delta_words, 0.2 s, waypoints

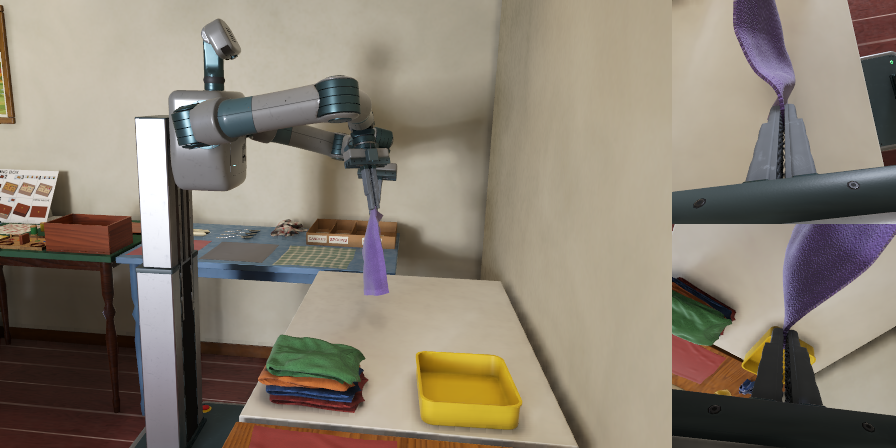R 115 308 1609, 15 92 -36, 92 0 40, 4. L 130 368 1817, -10 88 -46, -99 -2 16, 3. Base. Camera 1472, 0 22 98, 100 -2 0

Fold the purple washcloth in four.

R left 7 down 11 near 5 cw 9 open 2 L left 5 up 8 away 2 tipaway 4 ccw 1 tipright 1 open 1 B500500500
